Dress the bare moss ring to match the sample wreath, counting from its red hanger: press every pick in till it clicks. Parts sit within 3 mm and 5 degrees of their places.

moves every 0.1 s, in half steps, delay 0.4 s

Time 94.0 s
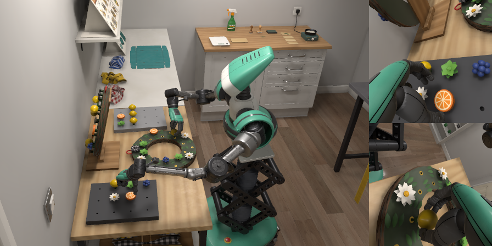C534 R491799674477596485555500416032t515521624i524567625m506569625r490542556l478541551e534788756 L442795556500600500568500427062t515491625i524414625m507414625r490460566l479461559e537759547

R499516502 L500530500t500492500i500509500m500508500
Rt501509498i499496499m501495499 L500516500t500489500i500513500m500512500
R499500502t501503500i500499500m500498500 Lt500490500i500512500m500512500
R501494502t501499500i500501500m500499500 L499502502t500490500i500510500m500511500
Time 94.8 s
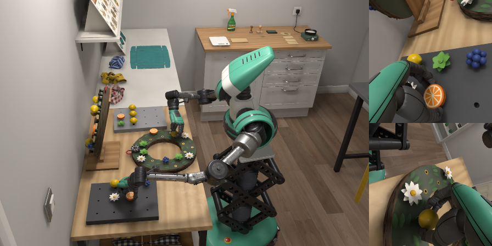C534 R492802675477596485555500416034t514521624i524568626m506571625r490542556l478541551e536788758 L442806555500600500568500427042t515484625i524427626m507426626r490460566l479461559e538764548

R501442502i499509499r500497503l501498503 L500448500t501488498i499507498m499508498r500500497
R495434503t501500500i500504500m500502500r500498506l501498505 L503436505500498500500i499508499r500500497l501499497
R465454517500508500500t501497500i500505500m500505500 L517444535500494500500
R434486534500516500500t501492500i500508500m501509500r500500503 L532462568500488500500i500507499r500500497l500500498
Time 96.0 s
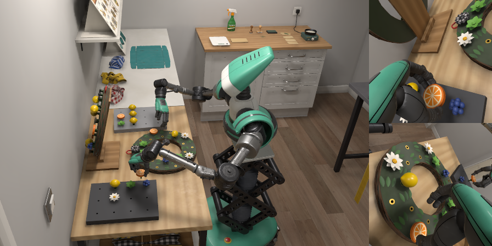C534 R466791688475596490536500407063t515508624i524586625m507585625r490540564l478539558e526782755 L455789582500600499580500440041t515482624i524427625m506426625r490460558l479460552e550761538

R403506548501524502500 L540508581502486499500
R405506548501522502500 L528504559502490499500
R421504539501518502500 L514502531
R443504527501514502500
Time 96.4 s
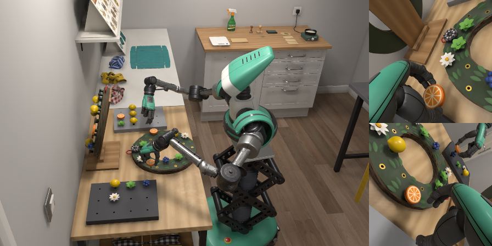C534 R445792699474596494520499402063t515508624i524586625m506585625r490540565l478539559e520778751 L466791603500600499587500450041t515482624i524427625m507426625r490458556l478459551e551762538

R471502514
L502498499
hold
R500498500
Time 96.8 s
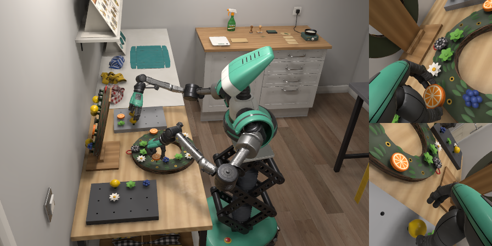C534 R429793707474596497507499400063t515508624i524586625m506585625r490540565l478539559e514773745 L469792611500600500589500455041t515482624i524427625m507426625r490457556l478458551e549763539

hold
L500502500
L502520501
L505538503
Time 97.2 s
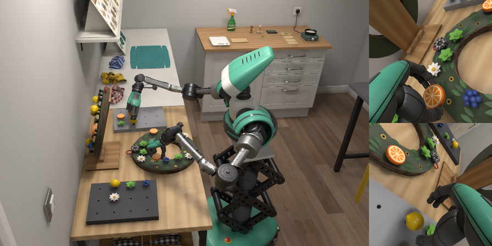C534 R428794708473596498506500400063t515508624i524586625m506585625r490540565l478539559e513773745 L470792611500600500589500454041t515482624i524427625m507426625r490457556l478458551e549763539

L504540501
L500528500500498500500
L498518499
L496514499t502488498m499507498
L496512499
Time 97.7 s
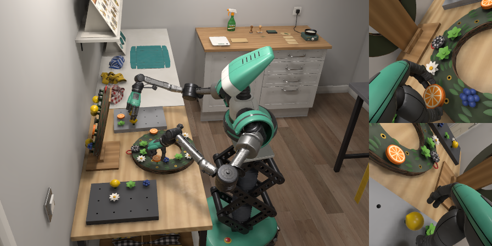C534 R428794708473596498506500400063t515508624i524586625m506585625r490540565l478539559e513773745 L470797611500600500589500454041t515482624i524427625m507426625r490457556l478458551e550765539

L498508499
L500506500
L500504500
hold
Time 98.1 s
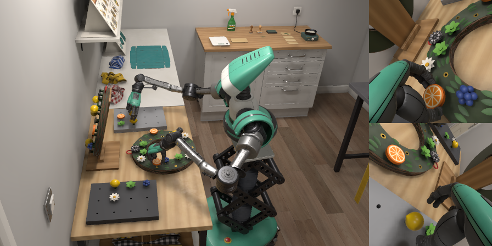C534 R428794708473596498506500400063t515508624i524586625m506585625r490540565l478539559e513772745 L469801611500600500589500455041t515483624i524427625m506426625r490457556l478458551e550766540

hold
Lt500488499
hold
R500502500 L500502500
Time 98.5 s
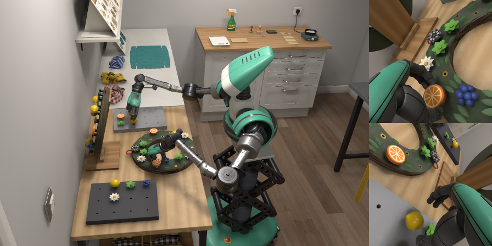C534 R428793708473596498506500400063t515508624i524586625m506585625r490540565l478539559e513772745 L469802611500600500589500455041t516483624i524427625m506426625r490457556l478458551e550767540

R500516500 L502510499
R498532501 L502518499
R498540501 L502524499t499487498m501505499
R500540500t500503500i500497500m500497500 L502524499e503500497
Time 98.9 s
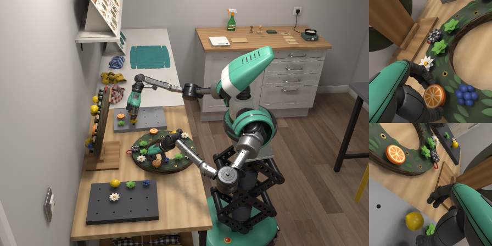C534 R428794708473596498506500400063t515508624i524586625m506585625r490540565l478539559e513773745 L469802611500600500589500455041t516483625i524427625m506427625r490457556l478458551e550767540

R500528500t500509500i500491500m500492500 L502518499
R498518501t500512500i500488500m500488500 Lt500491499i499504500m500504499
Rt500511500i500488500m500488500 L499506498t500497500i500501500m500502500
Rt500510500i500488500m500488500 L499500498t501501500i500499500m499500500
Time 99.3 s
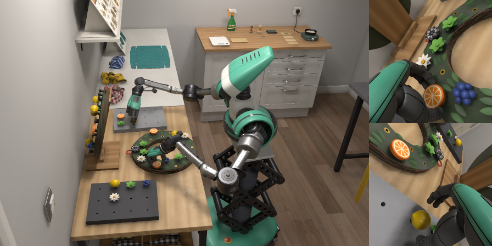C534 R428801708473596498506500400062t515508624i524585625m506585625r490540565l478539559e514775745 L470805611499600500589501455041t515483625i524428625m506426625r490457556l478458551e551767539

R499500498t500510500i500488500m500488500 L499498498t500502500m500499500
Rt500500499i499500500m500499500 L501494498t500502500i500498500m500498500
Rt501504499i499500499m500500499 L502480499t500502500i500498500m500498500
R501498502t501510498i499499499m500499498r500501498l501500498 L500462500t500504500i500494500m500495500r500501501l500501501
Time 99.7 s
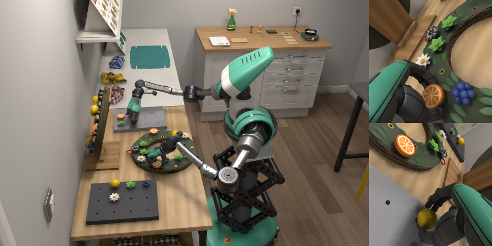C534 R427803708473596498506500400035t515521625i524571625m506571625r490540565l478539559e515776745 L470805611500600500589500455043t515484625i524427625m506426625r490457556l478458551e551767539

R501484502t501512498i500496499m500496498r500500497 L501442502t500502500i500494500r500503503
R502468499t501510498i500495499m500495498l501501497 L497434497t500500499i500497500m500498500r500502506l501502505
R502448499t500510498i499492499m499493498r500500497 L475452469500492500500t500504500i500494500m500494500l501501504
R507438496t500510498r500500497l500500498 L453482438500484500500r500500503l501502504
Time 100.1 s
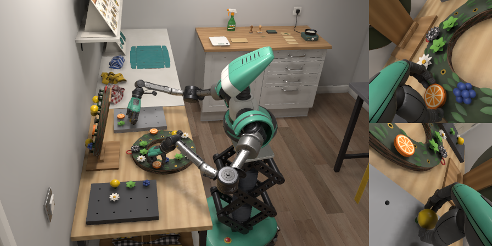C534 R427803708473596498506500400034t515522624i523570625m507570625r490540565l479539559e515776745 L470802610500600500589500455049t515487625i524423625m506423625r490458556l478459551e550766539

R533452475500494500500l500500498 L436500415500478500500r500500502l501501503
R562474451502490499500r500500497l500500498 L431502411500478500500r500500502
R580488435502486499500e528524521 L431502411500478500500r500500502l500500502
R584488426500484500500t501511498i500494499r500501497l500501498e525522516 L432500413498476501500r500500502
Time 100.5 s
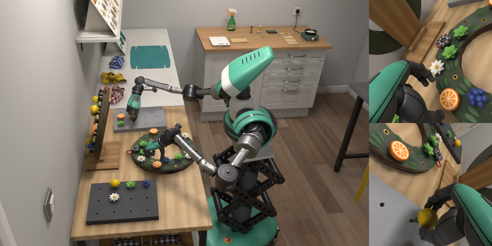C534 R428794708472596498506500400032t515522624i524569626m506569625r490540561l479540556e513773745 L465793605500600500592500460059t515490625i524416626m506416625r490460562l479461556e549763539

R580488419498482499500 L431500411499476502500r500500502
R576490412499482498500 L431502411499476502500l500499501
R568494406499482498500t500511498i499494498r499501499l500501498 L429502409499476502500
R561498401499480498500 L429502409498476501500
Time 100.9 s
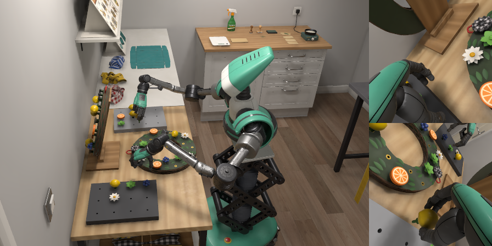C534 R442790696472596497515501401032t515522624i524569626m506569625r491540558l479540553e518777749 L450793586501600500597499475062t515492625i524415625m506415625r490460564l479462559e547762541

R552500398498480499500 L429500411498476501500
R544500393498482501500r500502499 L434500414499478502500
R536500391500482500500 L447504431499482502500
R529500389500482500500 L462506450499488502500
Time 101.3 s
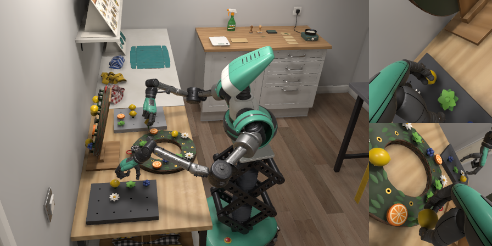C534 R456788677473596493527501404032t515522624i524569625m506569625r490542557l478542551e518781745 L436794568501600500600499492062t515492625i524415625m506415625r490460566l479461559e540761545

R518500388499482498500 L479504475499494502500
R511500385498482499500
R503498385498482501500 L500498500498498501500
R498498389499484502500
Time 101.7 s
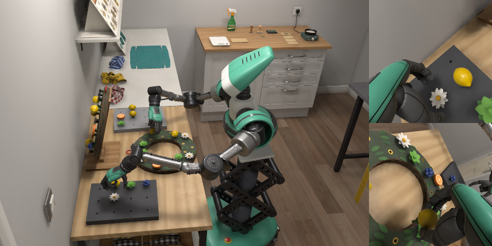C534 R464788654474596490540501408032t514522624i524569625m506569625r490543556l478542551e512782733 L424794554501600501600499504062t515492625i524415625m506415625r490460566l479461560e532758553

R495500408500486500500
R493500434498490501500 L500500500
R493500467
R497498490
